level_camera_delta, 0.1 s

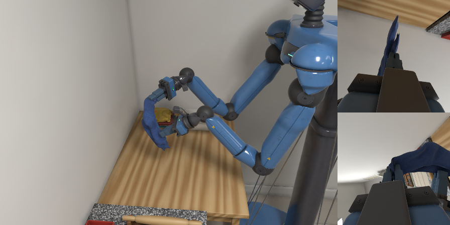R -98 519 1073, -74 24 -63, 15 97 20, 12. L -57 676 1033, -85 51 16, -16 5 -99, 3. Base. Camera 937, -2 48 88, 100 5 0

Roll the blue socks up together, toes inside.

R500500500500500500499 L500504499500500500503 B500500500
